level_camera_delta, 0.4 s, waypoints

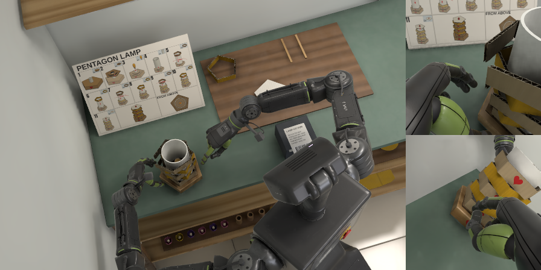R -111 1680 798, -22 97 -12, -84 -25 -47, 0, tips 33 78 95, 28 109 121, 6 40 65, -10 38 59, -22 38 54. L -323 1677 726, 52 82 24, 43 0 -90, 70, tips 15 -5 124, 24 -89 125, 6 -89 125, -9 -40 66, -21 -39 60. Base. Camera 1740, -8 88 46, 100 9 0

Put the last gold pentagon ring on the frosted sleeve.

R499474501502500497500t500500500i500499500m500500500r500500500l500500500 L500491502500509500501t500501500i500500500m500499500r500500500l500500500 B500500500
